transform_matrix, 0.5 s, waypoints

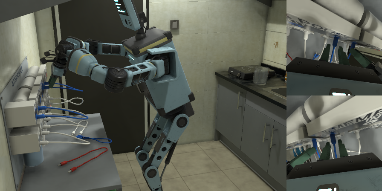R 633 100 1106, 47 30 -83, -1 -94 -34, 25. L 629 197 1115, 42 -31 -85, 1 -94 35, 26. Base. Camera 522 1756 1532, -23 -92 -31, -97 25 -1
right matrix: 0.883 -0.009 0.469 0.633 -0.169 -0.939 0.300 0.100 0.437 -0.344 -0.831 1.106; gripper: 0.025
left matrix: 0.908 0.014 0.418 0.629 0.157 -0.938 -0.310 0.197 0.388 0.347 -0.854 1.115; gripper: 0.026
base: 0.000 0.000 0.000

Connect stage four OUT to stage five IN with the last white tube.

right matrix: 0.896 0.106 0.432 0.526 -0.045 -0.944 0.326 0.096 0.442 -0.311 -0.841 1.135
left matrix: 0.892 0.422 0.164 0.533 0.450 -0.790 -0.416 0.221 -0.046 0.444 -0.895 1.130
